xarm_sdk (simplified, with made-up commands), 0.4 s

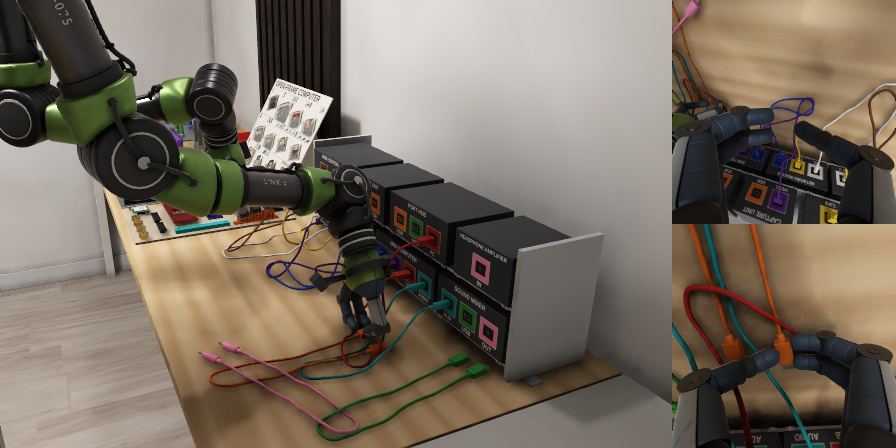R 520 -214 780, 5 0 -100, 1 100 0, 11, tips 0 -13 124, 12 15 127, -12 16 128. L 407 39 918, 20 -25 -95, 5 97 -24, 20, tips 0 19 129, 12 -18 131, -12 -18 131. Base. Camera 114 -978 1305, 39 85 -36, 91 -42 0
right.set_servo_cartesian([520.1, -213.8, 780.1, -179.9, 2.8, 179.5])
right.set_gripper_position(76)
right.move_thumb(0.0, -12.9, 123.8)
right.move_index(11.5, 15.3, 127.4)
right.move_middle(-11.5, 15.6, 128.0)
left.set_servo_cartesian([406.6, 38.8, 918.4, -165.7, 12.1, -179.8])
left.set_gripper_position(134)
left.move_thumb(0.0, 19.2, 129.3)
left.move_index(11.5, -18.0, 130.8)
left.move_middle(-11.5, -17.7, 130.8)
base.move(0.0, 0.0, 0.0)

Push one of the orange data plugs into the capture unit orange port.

right.set_servo_cartesian([518.4, -214.5, 778.4, -179.8, 2.8, 179.5])
right.set_gripper_position(108)
right.move_thumb(0.0, -17.0, 129.1)
right.move_index(11.5, 16.8, 130.6)
right.move_middle(-11.5, 16.1, 130.2)
left.set_servo_cartesian([406.0, 38.8, 918.5, -165.7, 12.2, -179.8])
left.set_gripper_position(136)
left.move_thumb(0.0, 19.4, 129.4)
left.move_index(11.5, -18.1, 130.8)
left.move_middle(-11.5, -17.5, 130.7)
base.move(0.1, 0.1, 0.0)
